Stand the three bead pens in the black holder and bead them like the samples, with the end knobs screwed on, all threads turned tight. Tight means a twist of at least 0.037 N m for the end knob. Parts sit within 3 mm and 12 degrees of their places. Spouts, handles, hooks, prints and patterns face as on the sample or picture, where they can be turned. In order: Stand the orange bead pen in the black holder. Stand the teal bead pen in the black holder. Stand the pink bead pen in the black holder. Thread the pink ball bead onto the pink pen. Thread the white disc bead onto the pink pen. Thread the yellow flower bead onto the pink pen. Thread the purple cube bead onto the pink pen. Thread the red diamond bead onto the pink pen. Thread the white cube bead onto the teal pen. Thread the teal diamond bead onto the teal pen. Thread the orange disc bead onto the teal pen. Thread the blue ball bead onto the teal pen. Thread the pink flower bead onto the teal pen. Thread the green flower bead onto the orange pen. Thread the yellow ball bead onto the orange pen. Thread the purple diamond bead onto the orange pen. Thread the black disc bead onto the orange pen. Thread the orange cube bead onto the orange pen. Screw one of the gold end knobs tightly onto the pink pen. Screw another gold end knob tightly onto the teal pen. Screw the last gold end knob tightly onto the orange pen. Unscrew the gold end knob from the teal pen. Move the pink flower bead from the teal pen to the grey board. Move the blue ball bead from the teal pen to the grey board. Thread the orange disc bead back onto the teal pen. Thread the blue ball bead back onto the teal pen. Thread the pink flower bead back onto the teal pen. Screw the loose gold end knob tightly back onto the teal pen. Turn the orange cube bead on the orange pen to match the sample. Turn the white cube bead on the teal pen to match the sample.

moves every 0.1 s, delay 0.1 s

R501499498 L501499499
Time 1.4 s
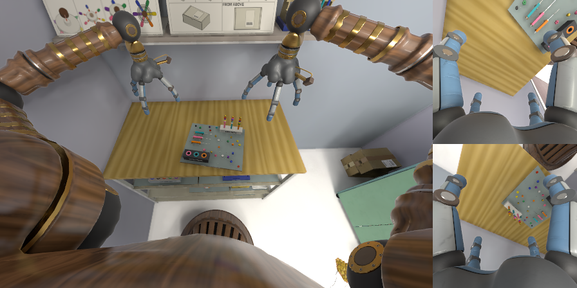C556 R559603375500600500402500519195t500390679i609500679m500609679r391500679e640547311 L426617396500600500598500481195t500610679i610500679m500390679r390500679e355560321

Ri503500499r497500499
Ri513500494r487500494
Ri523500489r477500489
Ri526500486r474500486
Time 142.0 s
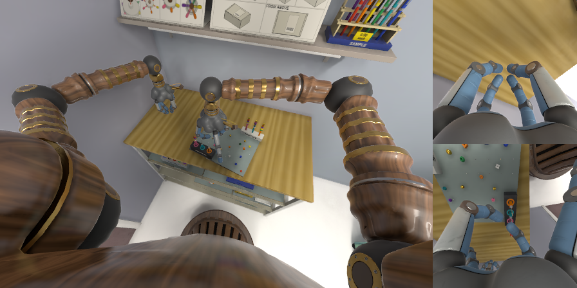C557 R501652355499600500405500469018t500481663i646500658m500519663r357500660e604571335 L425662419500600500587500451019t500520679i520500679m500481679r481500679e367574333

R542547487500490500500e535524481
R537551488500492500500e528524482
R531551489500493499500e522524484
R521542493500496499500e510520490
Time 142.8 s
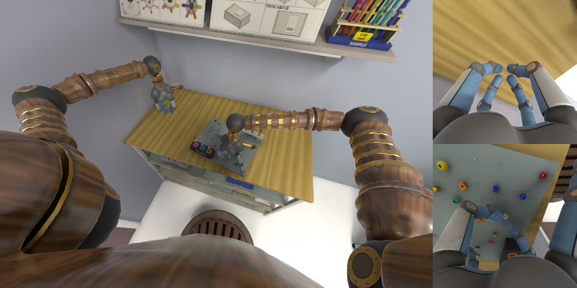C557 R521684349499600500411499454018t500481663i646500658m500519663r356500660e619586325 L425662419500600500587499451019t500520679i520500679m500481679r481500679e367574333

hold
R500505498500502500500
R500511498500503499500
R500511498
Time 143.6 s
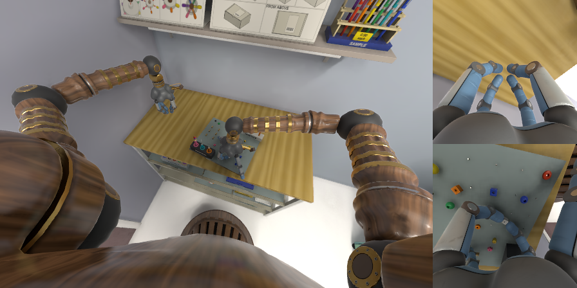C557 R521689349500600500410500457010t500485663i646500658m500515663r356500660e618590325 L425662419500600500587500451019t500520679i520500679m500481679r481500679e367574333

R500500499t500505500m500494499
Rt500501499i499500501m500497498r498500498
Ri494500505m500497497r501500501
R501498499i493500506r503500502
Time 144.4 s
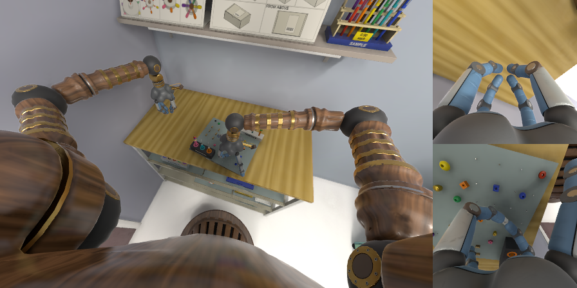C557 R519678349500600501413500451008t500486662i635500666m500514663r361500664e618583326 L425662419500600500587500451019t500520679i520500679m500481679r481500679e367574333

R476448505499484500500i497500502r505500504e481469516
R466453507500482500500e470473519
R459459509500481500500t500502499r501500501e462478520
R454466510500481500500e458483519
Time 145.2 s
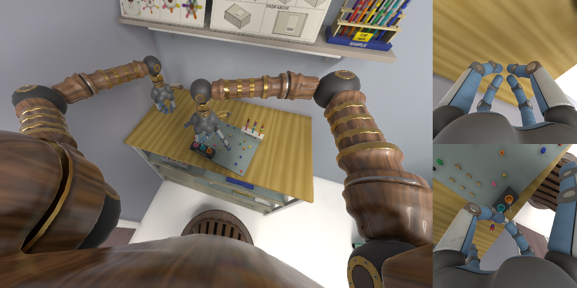C557 R485650357501600499451500413008t500487663i632500669m500514663r363500666e587567340 L425662419500600500587499451019t500520679i520500679m500481679r481500679e367574333

R488499502501495501500
hold
hold
R501500499
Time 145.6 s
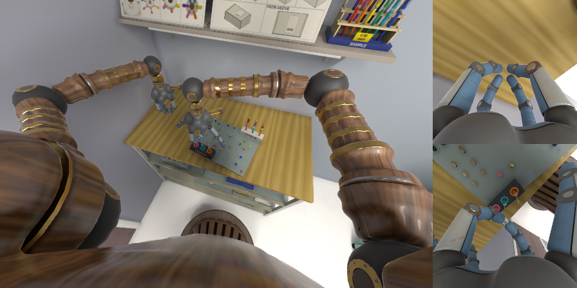C557 R481650358500600500455500411008t500487663i632500669m500514663r362500665e583567341 L425662419500600500587500451019t500520679i520500679m500481679r481500679e367574333

R500501499
R501507499500503500500
R502513499500505500500
R502512499500504500500
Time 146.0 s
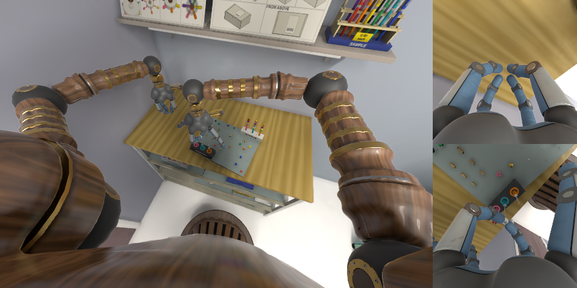C557 R481653358500600500451500413008t500487663i632500669m500514663r362500665e583569341 L425662419500600500587499451019t500520679i520500679m500481679r481500679e367574333

R502508499
R501506499
R500507499
R500514498e497507500
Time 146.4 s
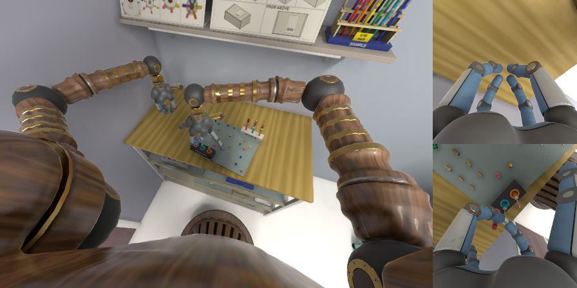C557 R481657358500600500450500414008t500487663i632500669m500514663r362500665e583572341 L425662419500600500587500451019t500520679i520500679m500481679r481500679e367574333

R501522498e498512499
R501525499e497513499
R501523499m501498499
R501514499t500501500m500499500
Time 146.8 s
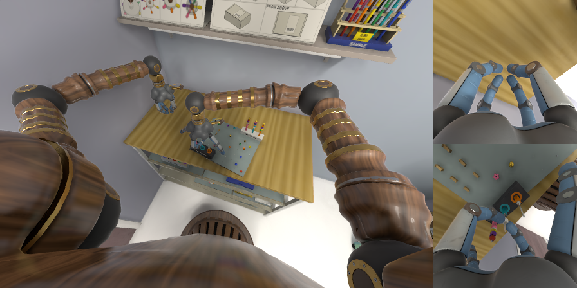C557 R481668358500600500450500413008t500487663i632500669m500514663r362500665e582576340 L425662419500600500587500451019t500520679i520500679m500481679r481500679e367574333

R500505499t500499500m500501500
Rt500498500m500501500
Rt500498499m500502499
R501499498t500497500m500503500
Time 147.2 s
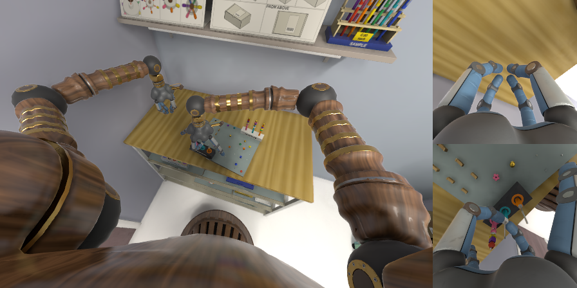C557 R481669358500600500450500413011t500485663i632500669m500515663r362500665e582577340 L425662419500600500587500451019t500520679i520500679m500481679r481500679e367574333

Rt500497500m500504500
Rt500497500i506500495r496500497
R501497499t500498500i510500492r494500495
R501485499t500498500i511500491m500502500r494500494
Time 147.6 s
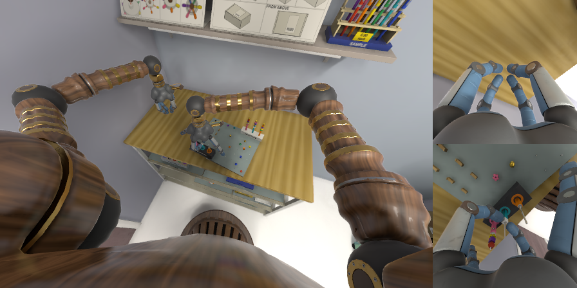C557 R481669358500600500450500414018t500482663i636500665m500519663r359500662e582577340 L425662419500600500587500451019t500520679i520500679m500481679r481500679e367574333

R501470499500501500500i509500493r495500496
R502458499500502500500r496500496e502479502
R504453502500503500500i504500497e505476501
R513466509500505500500r495500496e511483499
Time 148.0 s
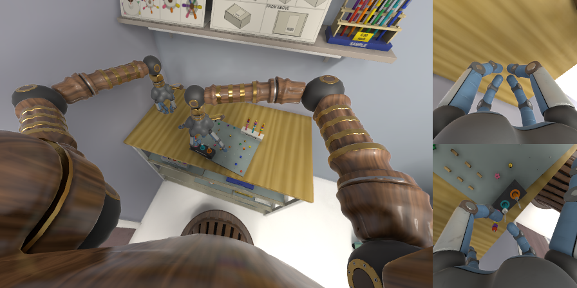C557 R482653359500600500447500415020t500480663i645500658m500520663r358500661e584569341 L425663418500600500587499451019t500520679i520500679m500481679r481500679e367574333

R523484518500506500500e517492497
R534495529499506500500e522499495
R544498537499506500500r499500499e527498493
R548503539500506500500e527502492
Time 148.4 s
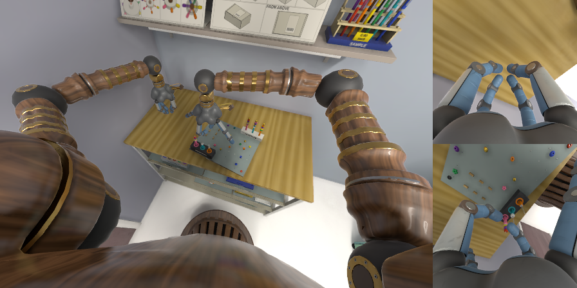C557 R496648371500600499440499420020t500480663i646500657m500520663r354500657e595565338 L425662419500600500587500451019t500520679i520500679m500481679r481500679e367574333

R547507539501506500500e524505492
R544517537501505500500e518511493
R542527535500505500500e513515494
R538536532500504500500
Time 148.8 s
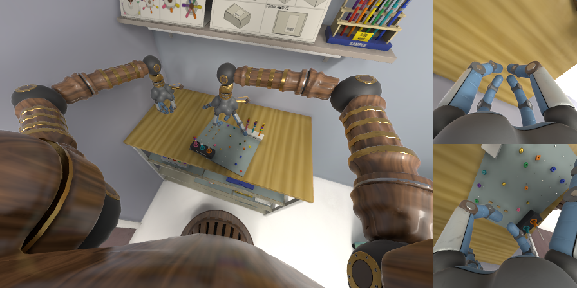C557 R515656389499600499433499426020t500480663i646500657m500520663r354500657e604569335 L425662419500600500587500451019t500520679i520500679m500481679r481500679e367574333

R535542529501503499500
R530546525502503499500
R525547520502503500500e494526499
R516540512501502500500e492522499
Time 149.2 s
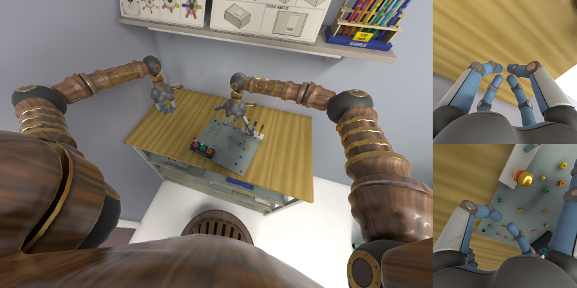C557 R529676401499600499430499429020t500480663i646500657m500520663r354500658e605580333 L425662418500600500587500451019t500520679i520500679m500481679r481500679e367574332

R508529506e491517500
R502516501
hold
hold
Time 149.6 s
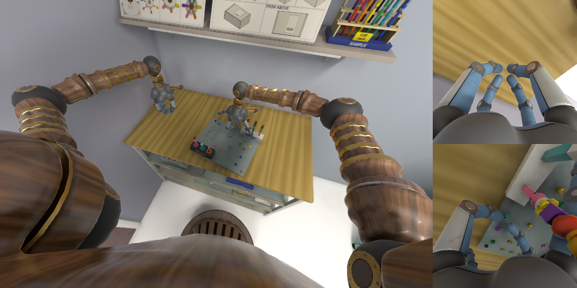C557 R531684403500600499429499429020t500480663i646500657m500520663r354500658e604585333 L425662418500600500587500451019t500520679i520500679m500481679r481500679e367574332

hold
R502505498501500500500
R502511498
R501511498
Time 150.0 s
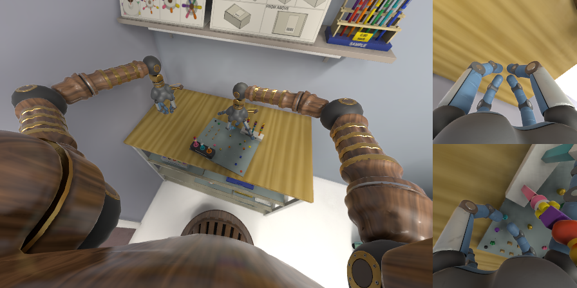C557 R531687403500600500429500429020t500480663i646500657m500520663r354500658e604586332 L425662418500600500587500451019t500520679i520500679m500481679r481500679e367574333

R500507499t500503500m500497500
R500504499t500505500m500495500
R500502498t500505500m500495500
Rt500505500m500494500
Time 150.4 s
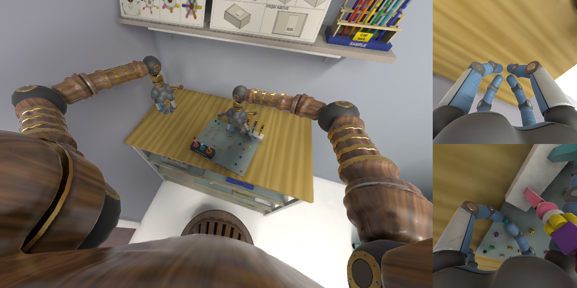C557 R531689402500600500429500429012t500484663i646500657m500516663r354500658e603588332 L425662418500600500587500451019t500520679i520500679m500481679r481500679e367574332

Rt500501499i499500501m500497498r501500501
Rt500501498i494500505m500497497r505500504
Rt500503498i493500506m500495497r506500505
R500497499i492500506m500496498r507500505
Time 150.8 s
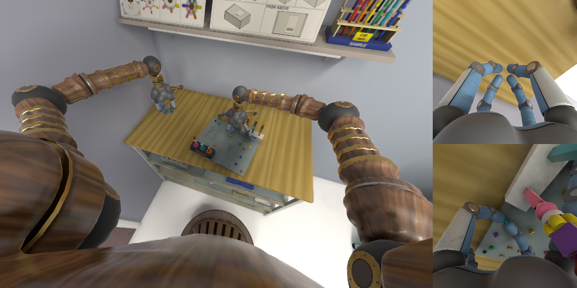C557 R531689402500600500429500429010t500485662i642500661m500515662r358500661e603588332 L425662418500600500587500451019t500520679i520500679m500481679r481500679e367574333

R498485496500501500500i492500506r507500506
R494470492500502500500i493500505r508500506e502484503
R485458485500504500500e501477505
R476451478500506500500i496500503r501500501e499476505
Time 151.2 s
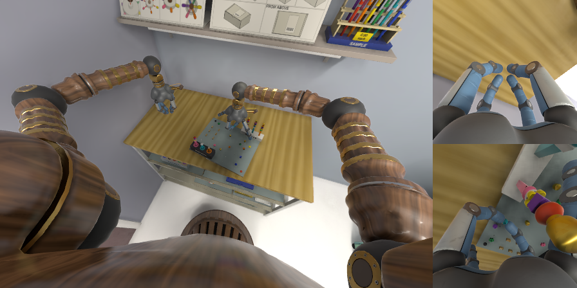C557 R527678399500600500427500432007t500487662i634500667m500513662r366500668e605581333 L425662418500600500587500451019t500520679i520500679m500481679r481500679e367574332

R470450473500508500500r501500500e496479505
R467453469499509500500e492479506
R471467472499508500500t500500501i513500490m500500501r489500491
R486485486t500501500i509500494m500499500r492500494
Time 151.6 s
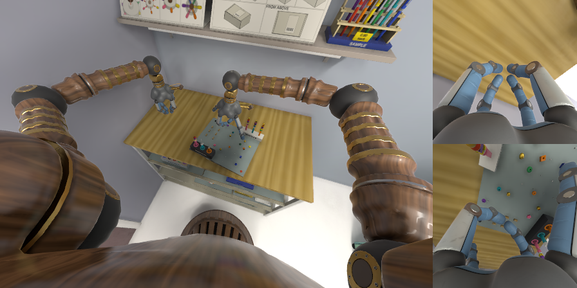C556 R514659387500600501419501442003t500488662i633500667m500511661r366500667e604572335 L425662419500600500587499451019t500520679i520500679m500481679r481500679e367574333

Rt500499501i511500492m500502502r490500492 L501499499
Ri506500495m500501501r495500495
R501499499t500499501
hold
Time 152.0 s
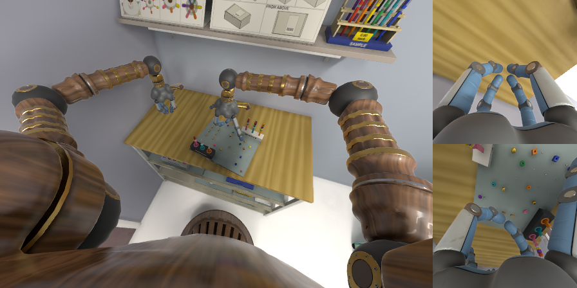C557 R513658387500600500418500442005t500488663i645500659m500512662r355500658e603572335 L425662418500600500587500451019t500520679i520500679m500481679r481500679e367574332

Rt500499500m500502500r499500499
R503499500500505500500t500493500m500507500
R507500502500512500500m500507500
R512500503500520500500
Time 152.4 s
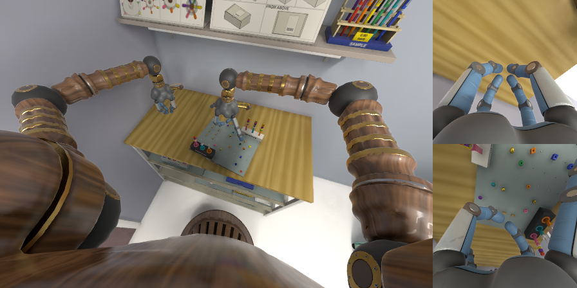C557 R515658387500600500414500450015t500482663i646500658m500517662r354500657e604572335 L425662418500600500587500451019t500520679i520500679m500481679r481500679e367574333

R515499504500527500500e506503497
R517502505500531500500e506503497
R517506506500532500500e507506496
R516516506500532500500e503514497
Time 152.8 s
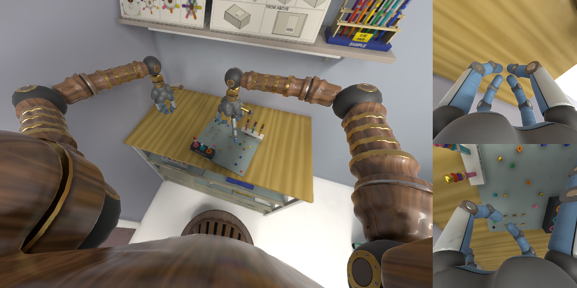C557 R521660390500600500400500493019t500481663i646500658m500519663r354500657e608574333 L425662418500600500587500451019t500520679i520500679m500481679r481500679e367574333

R515528506500530500500e502520496
R514538505500526500500e501524495
R512543504500522500500e497527496
R508538501500515500500e495523497
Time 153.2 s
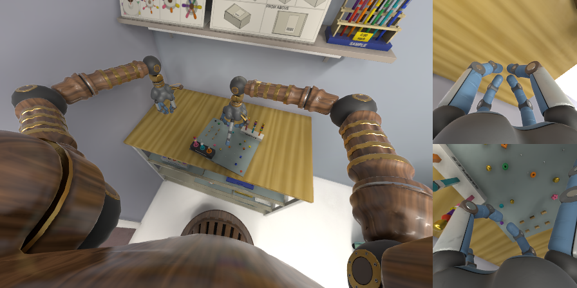C557 R527676393500600499406500535019t500481663i646500658m500519663r354500657e609583331 L425662418500600500587500451019t500520679i520500679m500481679r481500679e367574332

R504528500501508500500
R502515499501503500500
hold
R501499499
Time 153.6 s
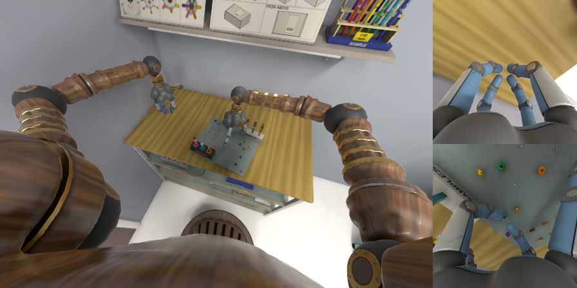C557 R528684393500600500409500542019t500481663i646500658m500519663r354500657e608588330 L425662418500600500587500451019t500520679i520500679m500481679r481500679e367574332

R501499499
hold
R501504499
R501510499
R501511499
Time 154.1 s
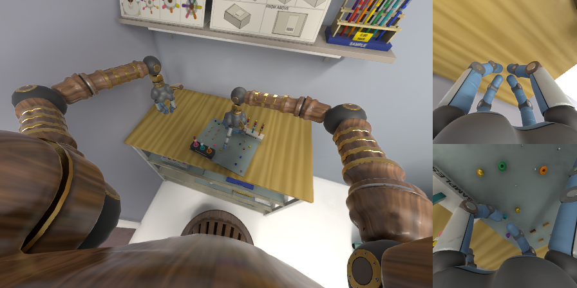C557 R528686393500600500409500542019t500481663i646500658m500519663r354500657e608590330 L425662418500600500587500451019t500520679i520500679m500481679r481500679e367574333

R501509499501500500500t500501500m500499500
R501505499t500505500m500495500
R501502498
Rt500505500m500495500
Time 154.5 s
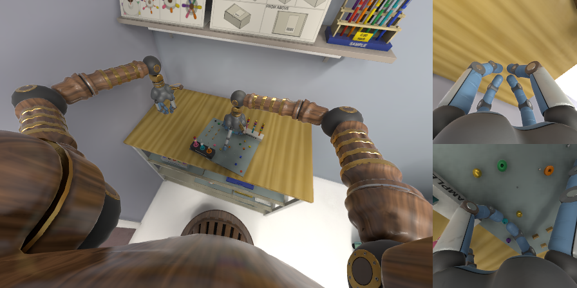C557 R529689393500600500409500542012t500484663i646500658m500516663r354500657e607591329 L425662418500600500587500451019t500520679i520500679m500481679r481500679e367574332

Rt500501499m500499499r500500501
Rt500501499i497500502m500498498r503500503
Ri495500504r506500505
Rt500502499i495500504m500497498r506500505
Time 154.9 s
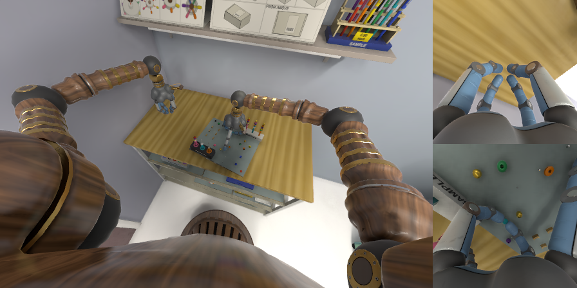C557 R529689393500600500409500542010t500485663i643500660m500515662r356500660e607591329 L425662418500600500587500451019t500520679i520500679m500481679r481500679e367574333

Rt500501500i501500500m500499500r500500501
Rt500499500i503500498m500501500r495500496
Rm500502500
Rt500497500i502500498m500502500
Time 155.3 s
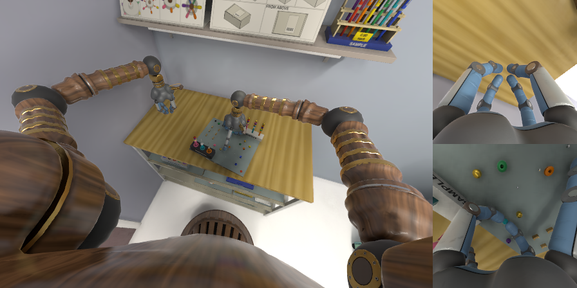C557 R529689393500600500409500542012t500484663i645500659m499516662r355500658e607591329 L425662418500600500587500451019t500520679i520500679m500481679r481500679e367574333

Rm500502500
Rt500498500i501500499
R501500499
Rt500501500m501499500
R500500499t500505500m501496500
hold
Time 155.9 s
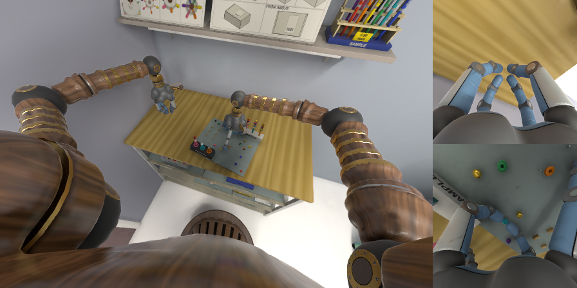C557 R529690393500600500409500542015t500483663i646500658m500517662r354500658e607592329 L425662419500600500587500451019t500520679i520500679m500481679r481500679e367574333

Rt500502500m500498500
Rt500500499i497500502m500498498r503500502
Ri494500505r506500505
Rt500502499i492500506m500496498r508500506
Ri493500506m500497499r507500506
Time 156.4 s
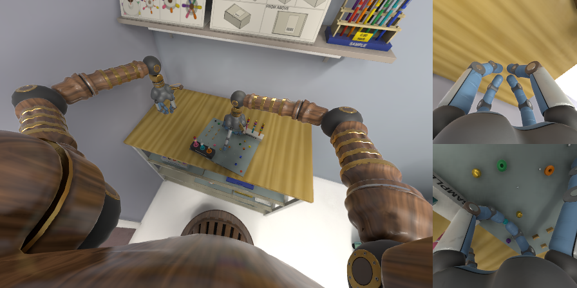C557 R529690394500600500409500542010t500485662i642500661m500515662r358500661e607592329 L425662419500600500587499451019t500520679i520500679m500481679r481500679e367574333

Ri493500505r507500505
R501500499i493500505r506500505
R501499499
R501498499
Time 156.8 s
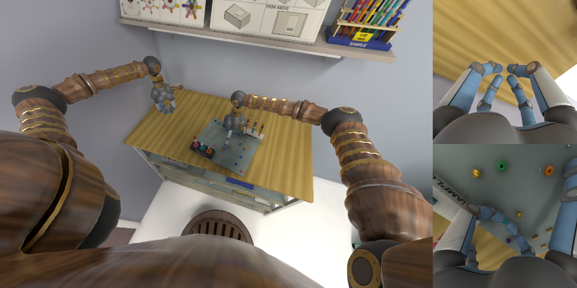C557 R529689393500600500409500542010t500486663i637500664m500515663r365500667e607592330 L425662419500600500587500451019t500520679i520500679m500481679r481500679e367574333

R501495499
R501491499i495500503
R501483499501501500500r499500499e500490503
R501472499500503500500e502485503
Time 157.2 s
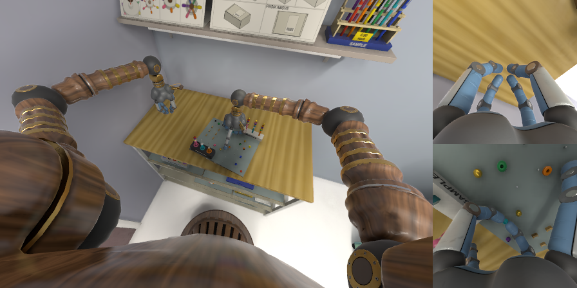C557 R528687393500600500409500542010t500486663i632500668m500515663r367500668e608589330 L425662418500600500587499451019t500520679i520500679m500481679r481500679e367574332

R496458495500506500500e501480505
R489448490500511500500r501500501e501476505
R481446484500514500500e497477506
R473450478499516500500e490481508
